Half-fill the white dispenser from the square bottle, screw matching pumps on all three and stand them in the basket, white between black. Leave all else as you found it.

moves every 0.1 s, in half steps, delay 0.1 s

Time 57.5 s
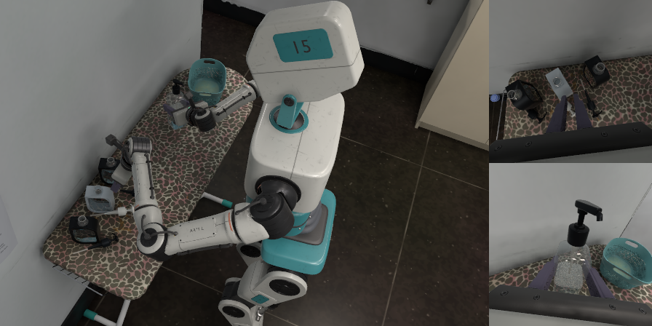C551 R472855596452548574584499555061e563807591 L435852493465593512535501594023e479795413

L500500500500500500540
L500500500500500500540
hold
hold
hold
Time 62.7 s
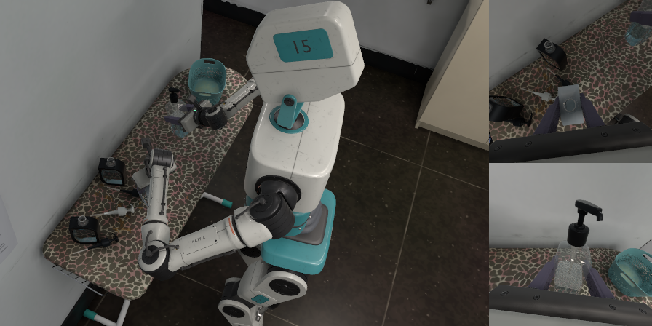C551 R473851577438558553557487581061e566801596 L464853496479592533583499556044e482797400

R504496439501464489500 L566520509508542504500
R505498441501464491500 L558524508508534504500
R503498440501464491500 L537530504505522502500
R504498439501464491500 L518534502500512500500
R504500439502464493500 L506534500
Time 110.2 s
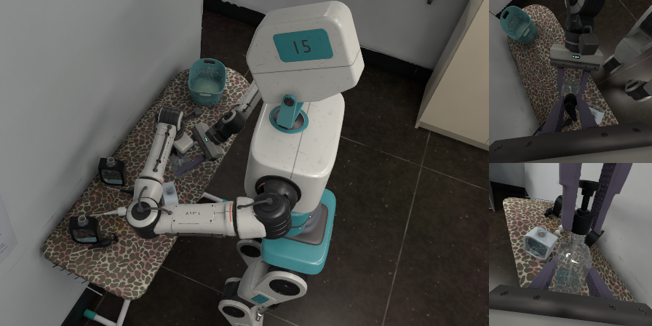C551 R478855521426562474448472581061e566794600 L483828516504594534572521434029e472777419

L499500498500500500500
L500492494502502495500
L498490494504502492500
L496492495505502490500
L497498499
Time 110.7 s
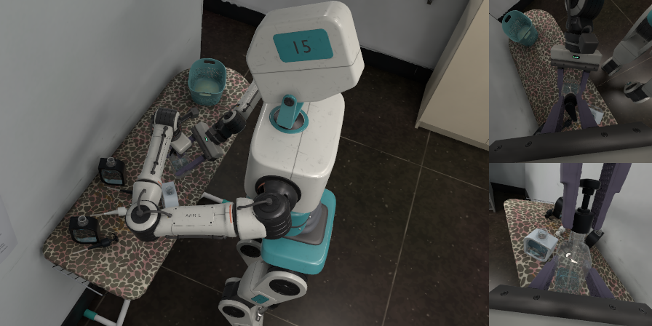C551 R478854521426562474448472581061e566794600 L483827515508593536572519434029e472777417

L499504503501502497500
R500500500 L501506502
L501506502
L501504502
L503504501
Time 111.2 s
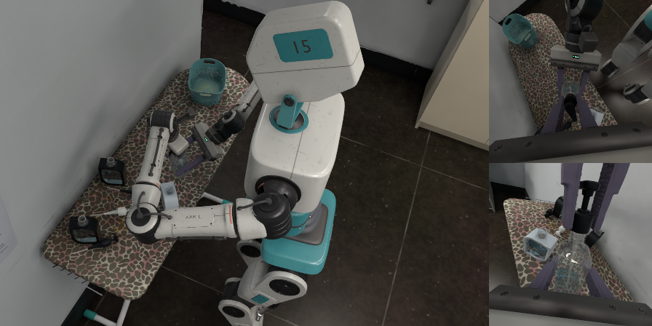C551 R478854521426562474448472581061e566794600 L483828515511592537572518433029e473778416

L503502503
L505502502
L506502504
L508502504
L506502504500500500500
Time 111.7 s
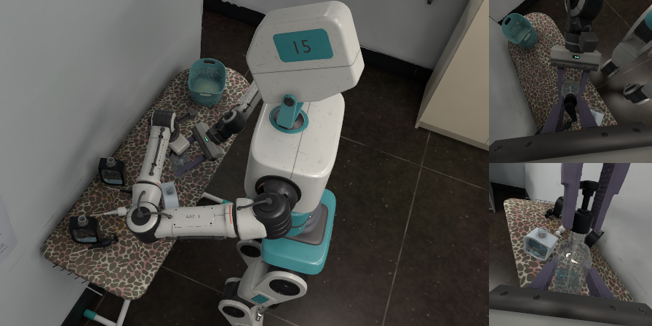C551 R478854521426561474448472581061e567794601 L483828515510593536572518433029e473778417

L505504502501498502500
L503504503499498504500
L503506501498498505500
L501508502496498506500
L499508503496498508500
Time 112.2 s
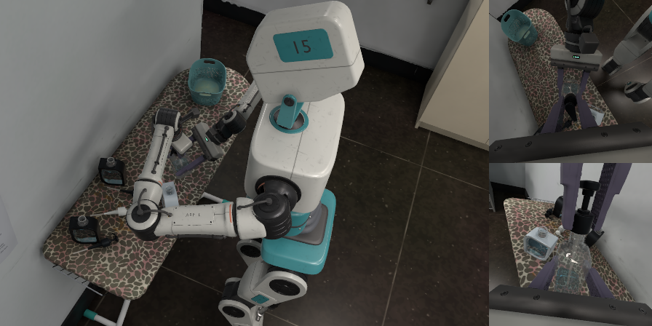C551 R478855521426562474448472581061e567794601 L483828515506593535573520434029e473778418

hold
hold
hold
hold
hold
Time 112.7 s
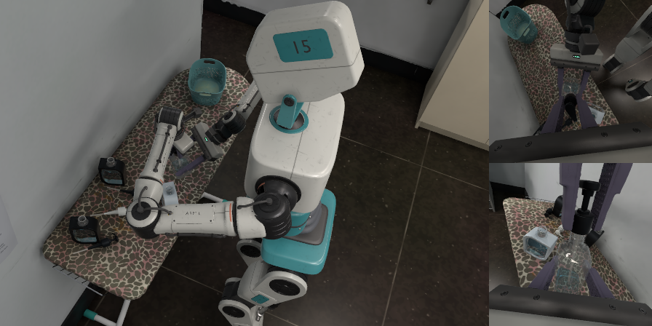C551 R478855521426562474448472581061e566794600 L483828516503594534572521434029e472777419

hold
hold
hold
hold
hold
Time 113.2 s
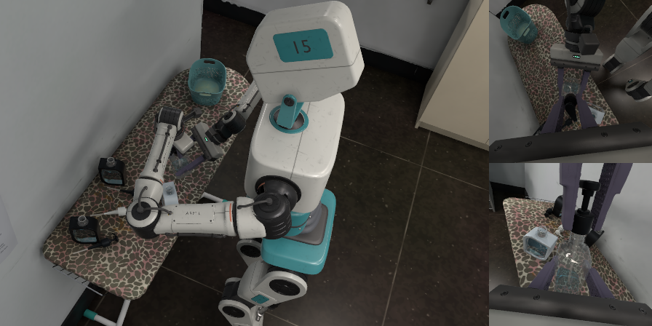C551 R478855521426562474448472581061e566794600 L483828516503594534572521434029e472777419

hold
hold
hold
hold
hold
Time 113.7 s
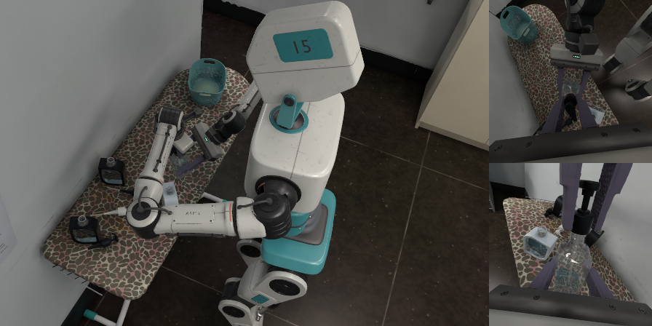C551 R478855521426562474448472581061e566794600 L483828516503594534572521434029e473777419

hold
hold
hold
hold
hold
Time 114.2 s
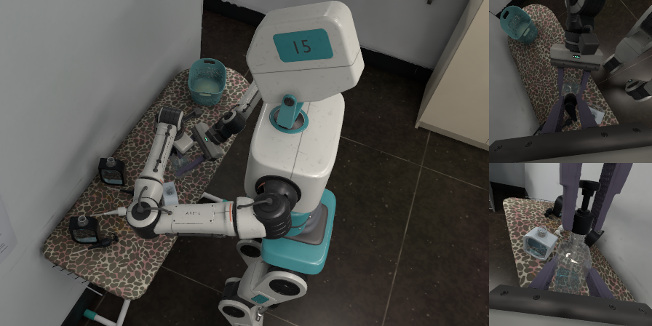C551 R478855521426562474448472581061e566794600 L483828516503594534572521434029e473777419

hold
hold
hold
hold
hold
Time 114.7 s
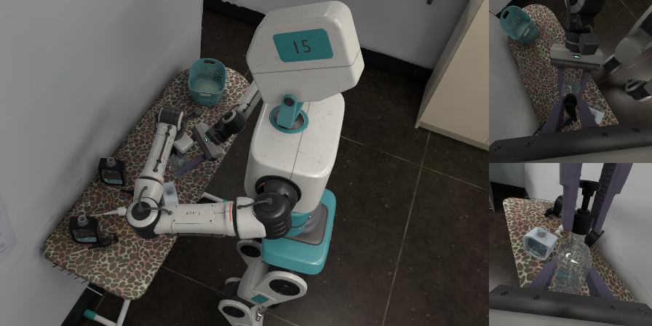C551 R478855521426562474448472581061e566794600 L483828516503594534572521434029e473777419

hold
hold
hold
hold
L502494495
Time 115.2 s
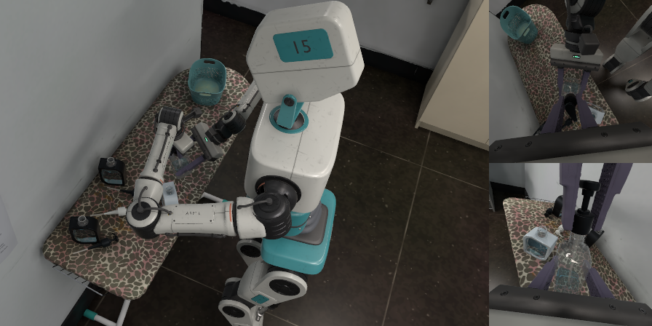C551 R478855521426562474448472581061e566794600 L483828516504594534572521434029e473777419

L501482489
L501474489
L499474492
L500484494
hold
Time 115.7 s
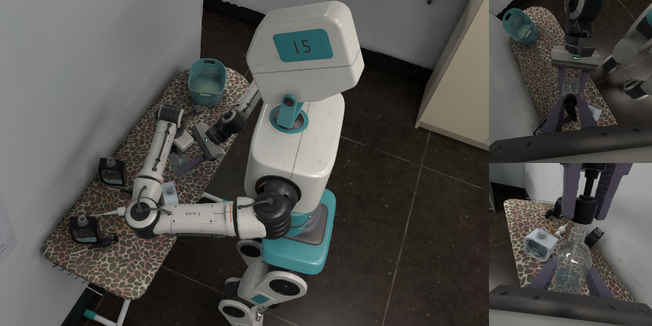C551 R478854521426562474448472581061e566794600 L483823513503594534572521434029e472775418

L498502501
L499504503
hold
hold
hold
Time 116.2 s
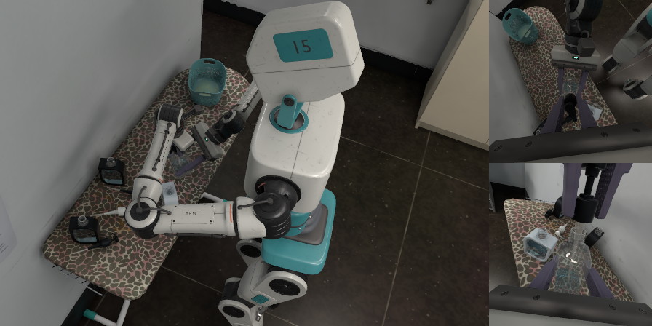C551 R478854521426562474448472581061e566794600 L483823514503594534572521434029e472775418

hold
hold
hold
L501510504
L502518506
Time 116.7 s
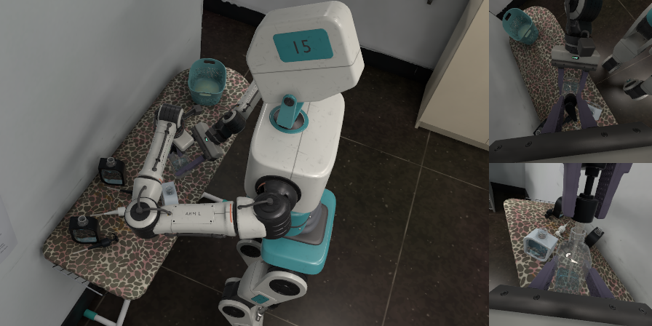C551 R478854521426562474448472581061e566794600 L483824514503594534572521434029e472775418

L502518506
L502514506
L502514506e500502500
L499512504e501502502
L499506503
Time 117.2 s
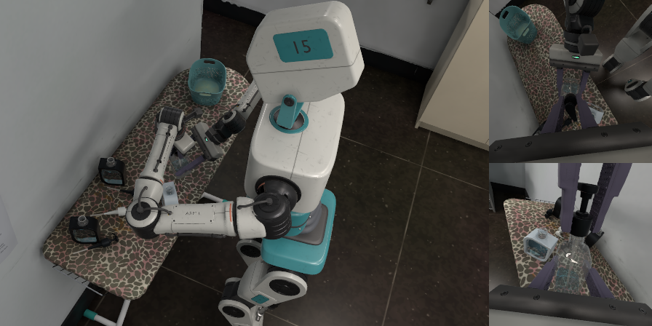C551 R478854521426562474448472581061e566794600 L483828515503594534572521434029e472777419

hold
hold
hold
hold
hold
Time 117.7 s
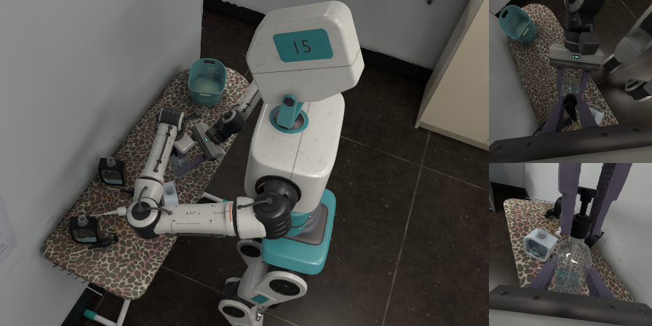C551 R478854521426562474448472581061e566794600 L483829515503594534572521434029e473777419

hold
hold
hold
hold
hold
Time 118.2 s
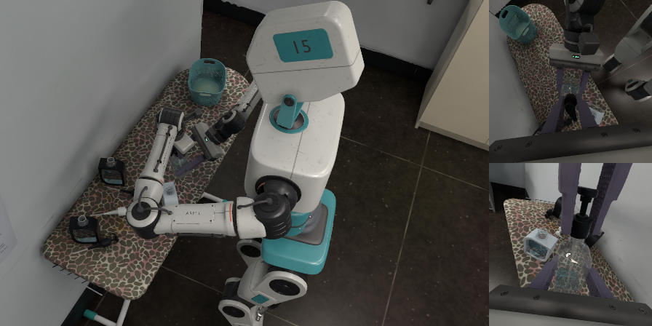C551 R478854521426562474448472581061e566794600 L483829515503594534572521434029e473777419

hold
hold
hold
hold
hold
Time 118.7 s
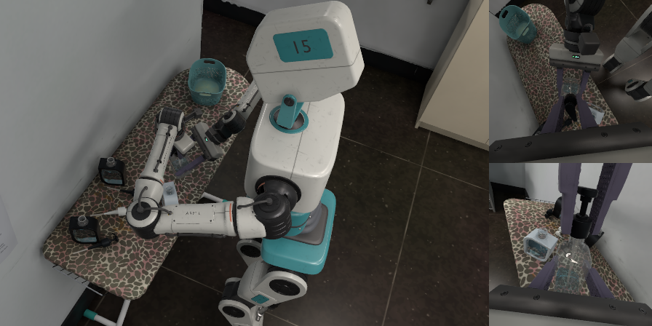C551 R478854521426562474448472581061e566794600 L483829515503594534572521434029e473777419

hold
hold
hold
hold
hold
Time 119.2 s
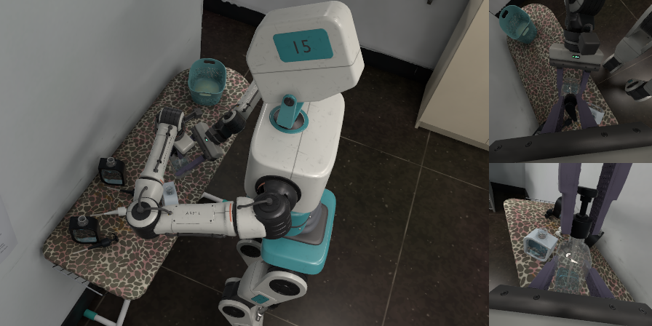C551 R478854521426562474448472581061e566794600 L483829515503594534572521434029e473777419

hold
hold
hold
hold
hold
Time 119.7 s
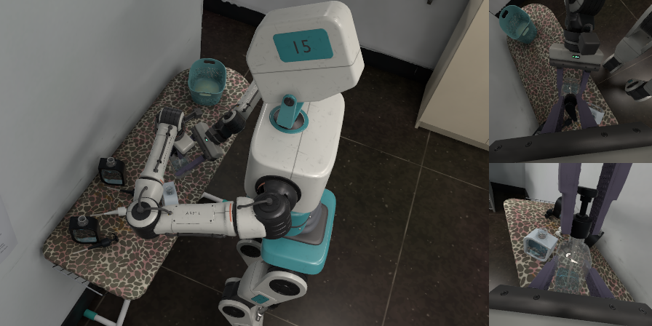C551 R478854521426562474448472581061e566794600 L483829515503594534572521434029e473777419

hold
hold
hold
hold
L501504502
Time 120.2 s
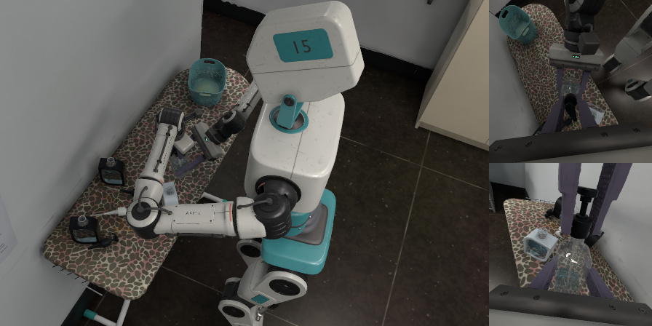C551 R478854521426562474448472581061e566794600 L483829515503594534572521434029e473777419

L501508502
L501510504
L501510504501506502500
L501506502501542516500
L500502500503582528500
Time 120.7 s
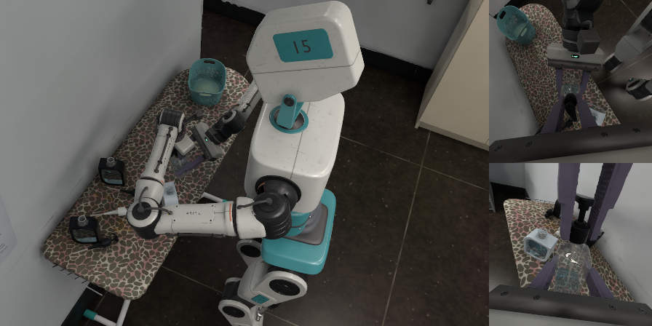C551 R478854521426562474448472581061e566794600 L484831516503594534561525425029e473778419

L500500500503600535500e495480498
L500502500502602537500
L500500500502600537500
L500502500504600537500
L500502500504602537500e497482497
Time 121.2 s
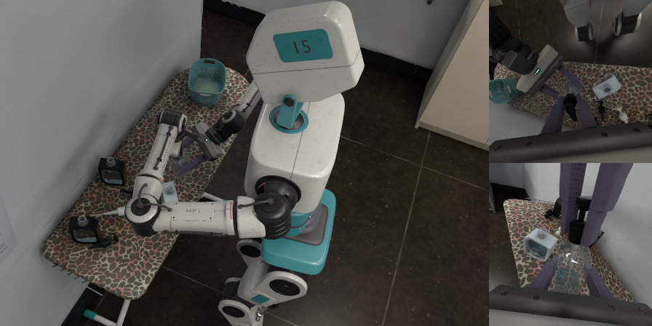C551 R478854521426562474448472581061e566794600 L484831516503594534465533412029e472774419

L500500500502602537500
L501500502502602537500
L501502502504602537500
L500502500504602537500e497484499
L500500500504602537500
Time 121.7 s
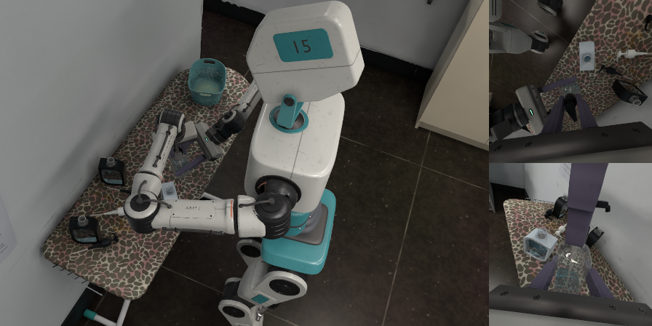C551 R478854521426562474448472581061e566794600 L484831516504594534404513476029e471770419

L501500502504602537500
L501502502504602537500
L501502502505602539500e499486503
L501502502504602537500
L503500501504602537500
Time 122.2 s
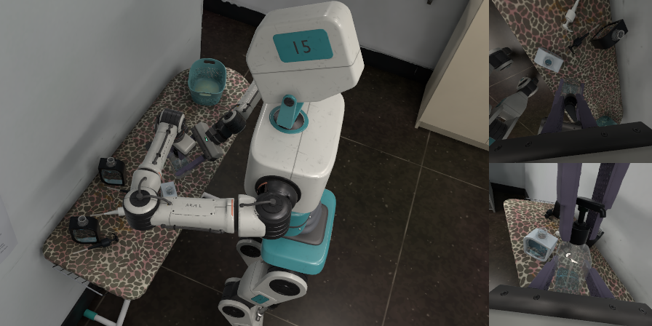C551 R478854521426562474448472581061e566794600 L484831516503594534436476573029e471766419

L503500501504602537500
L503502501504602537500e499490496
L501502502506602536500
L501502502504602537500
L503502501504602537500
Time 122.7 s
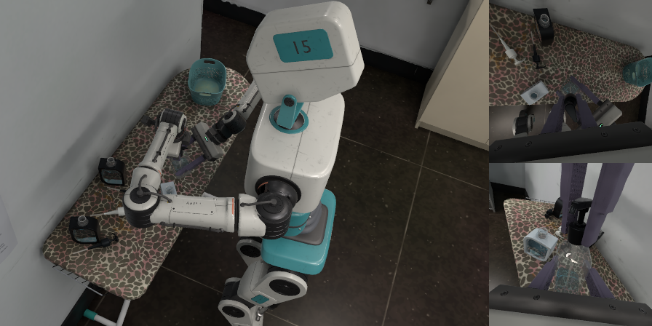C551 R478854521426562474448472581061e566794600 L483831516503594534533467588029e471764419

L503502501503602535500e499492498
L502502499503602535500
L502502499504602537500
L503502501505596534540e499490498
L501502502503560520540
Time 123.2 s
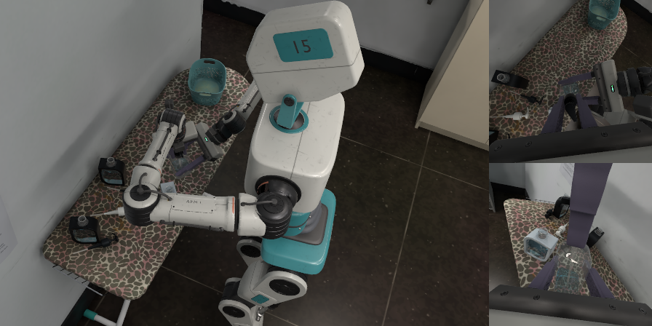C551 R478854521426562474448472581061e566794600 L484832516503594534598490519029e470761419

L500500500500520506540
L500500500500502500540
L500500500500500500526
hold
hold
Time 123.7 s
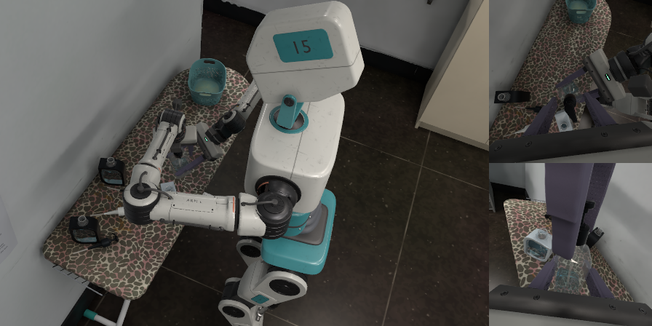C551 R478854521426562474448472581061e566794600 L484832517503594534599493510069e470761420

hold
hold
hold
hold
hold
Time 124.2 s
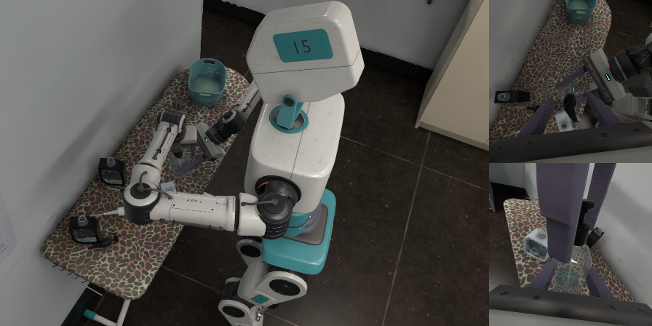C551 R478854521426562474448472581061e566794600 L484832517503594534599493510082e470761420

L500500500499492496500
L500500500499458484500
L500500500498422471500
L499500498497404465500
L500500500497400465500
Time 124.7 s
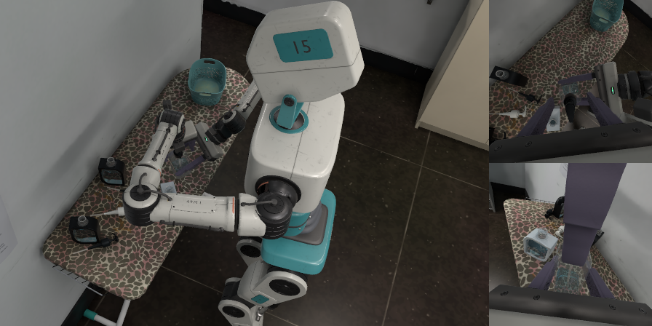C551 R478854521426562474448472581061e566794600 L484832516504594534585479548082e470762419

L500500500497402465500e500500500
L500500500496402463500
L500500500496402463500
L500500500497402465500
L500500500497402465500
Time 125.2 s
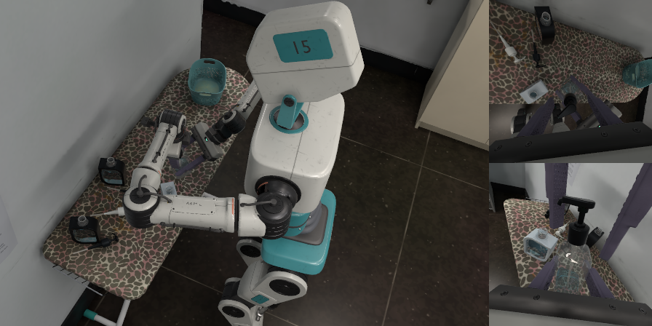C551 R478854521426562474448472581061e566794600 L484832517503594535491466594082e471765419

L500500500496400463500
L500500500496400463500e501504502
L500500500497402465500
L500500500497402465500
L502500499496402463500
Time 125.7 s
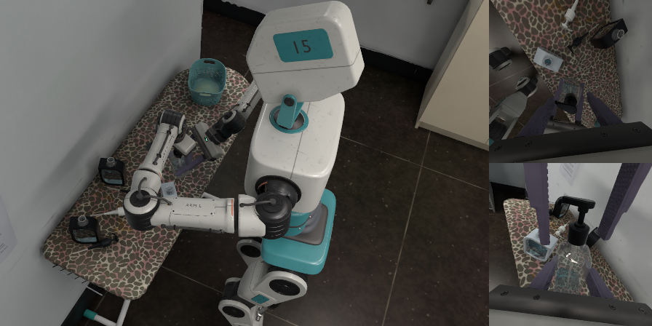C551 R478854521426562474448472581061e566794600 L484832517503594535416484551082e471767419

L500500500496402463500
L500500500496402463500e501506502
L500500500496402463500
L500500500497402465500
L500500500497402465500
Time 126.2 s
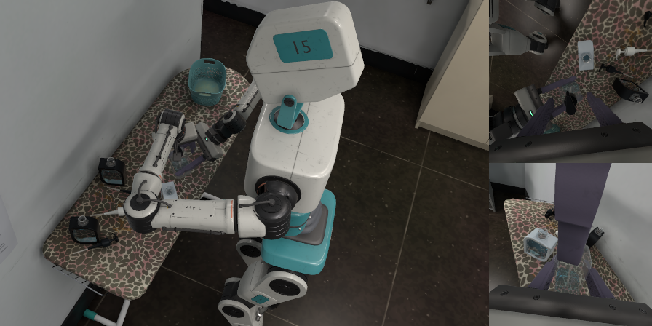C551 R478854521426562474448472581061e566794600 L484832516503594534410517461082e471770419

L502500499496402463500
L500500500496400463500e502510499
L500500500497400465500
L500500500497402465500
L500500500496402463500
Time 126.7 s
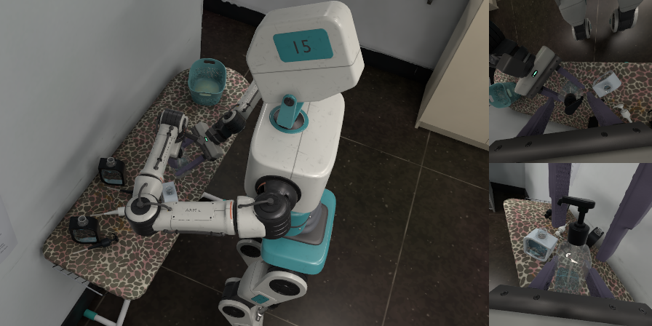C551 R478854521426562474448472581061e566794600 L484832516503594534498534406082e472775419

L500500500496402463500e503512501
L500500500497402465500
L500498500497402465500
L502500499497408467500
L500500500499442479500
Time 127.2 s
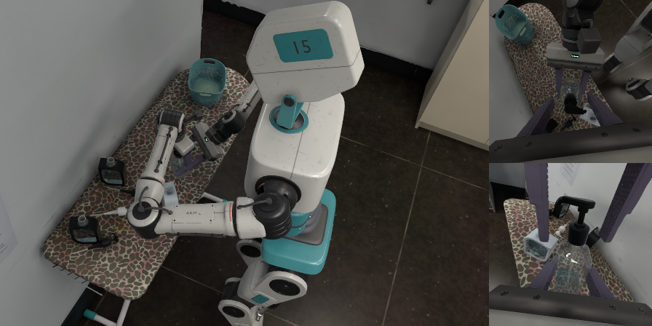C551 R478854521426562474448472581061e566794600 L484832516504594534577519439082e473778420

hold
hold
L500500500500500500460
L500500500500500500460
L500500500500500500460
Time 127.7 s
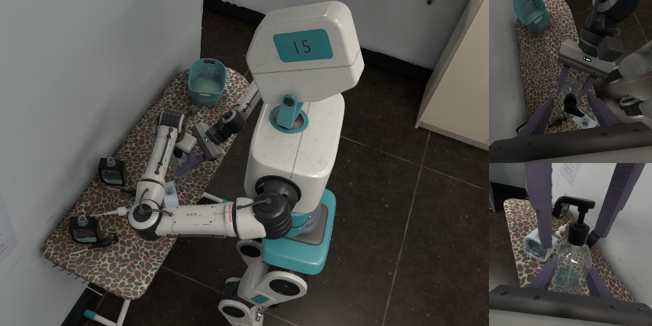C551 R478854521426562474448472581061e566794600 L484832516504594534587513453070e473780420

L500500500500500500460
L500500500500500500460
L500500500500500500460
L500500500500500500460
L500500500500500500468
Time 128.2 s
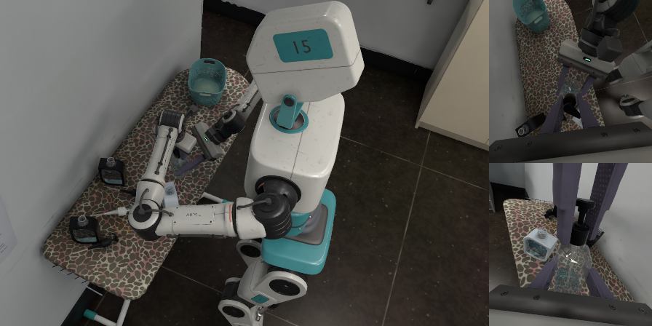C551 R478854520426562474448473581061e566794600 L484832517504594534588514454029e473780420

hold
hold
L499500498498502501500
hold
hold
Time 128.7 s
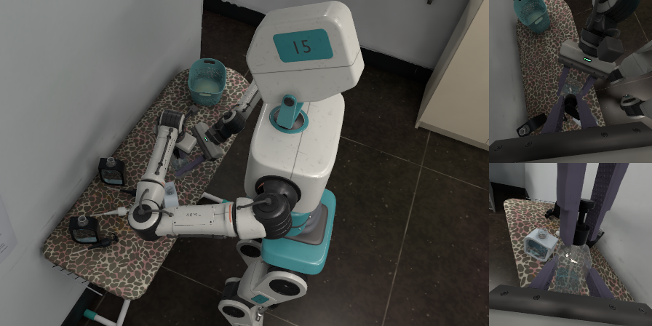C551 R478854520426562474448472581061e566794600 L484832517503594535587514453029e473780420

hold
L501500497499540515500e496484501
L501502497502580529500
L500502500501594534500
L499500498502596535500
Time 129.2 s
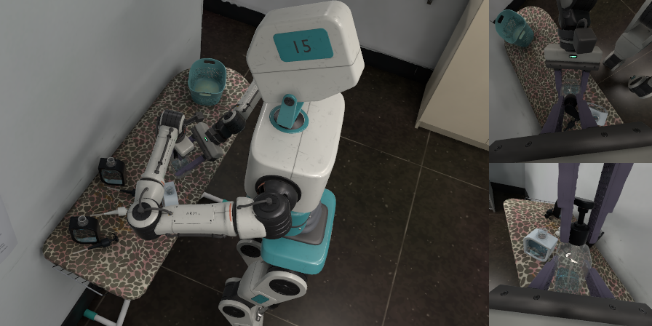C551 R478854521426562474448472581061e566794600 L484832517504594535560526424029e473778419

L500500500502596535500e494478502
L500500500502594535500
L500500500502594535500
L500500500502596535500
L500500500502596537500e497480503
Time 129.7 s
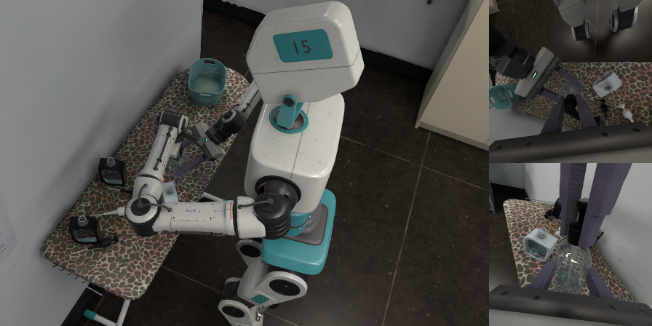C551 R478854521426561474448472581061e566794601 L484832516504594534458533415029e472774419

L498500501504594537500
L498500501503594535500
L498500501503594535500
L501500502504596537500e498480505
L501498504504596537500
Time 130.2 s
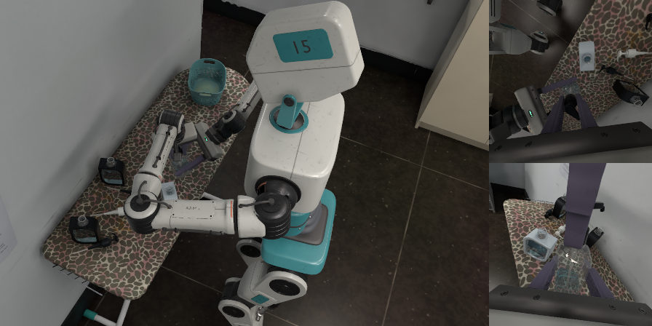C551 R478854521426561474448472581061e566794600 L484832516504594534404513476029e471771419

L501498504504594537500
L501500504505594534500
L503500501505596534500
L503498501505596534500
L503500503505596534500e499484503
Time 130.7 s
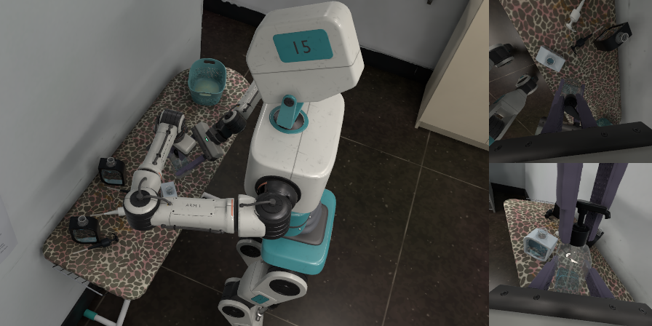C551 R478854521426561474448472581061e566794601 L484832516503594533431478569029e471767419

L503500503505596534500
L503500503505596534500
L504500501505592532500
L504502499504562524500
L503500501
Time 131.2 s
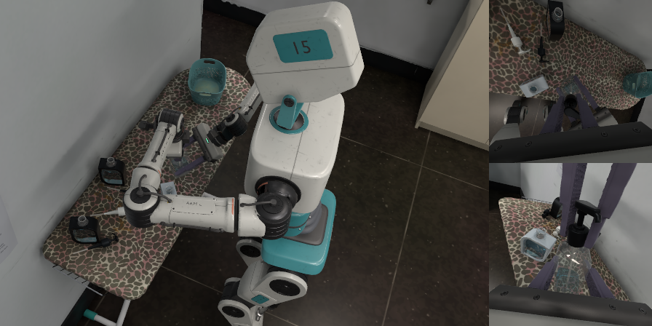C551 R477854521423559477451467581062e567796600 L484832516505594533503467594030e471764420

hold
L499500503504506507500
hold
hold
hold
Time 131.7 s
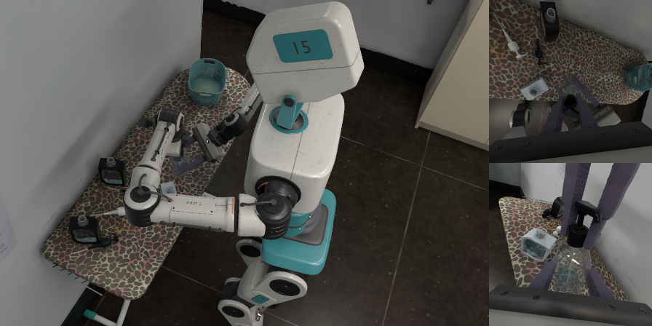C551 R477854521423559477451468581061e567796600 L484832516506595532504468595029e471764420

hold
hold
hold
hold
hold
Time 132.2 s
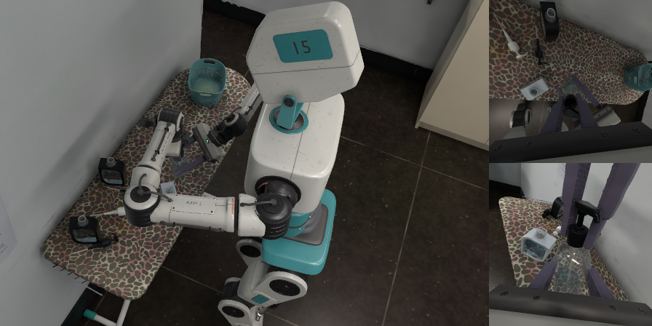C551 R477854521423559477451468581061e567796600 L484832516506595532504468595029e471764420

hold
hold
hold
hold
hold
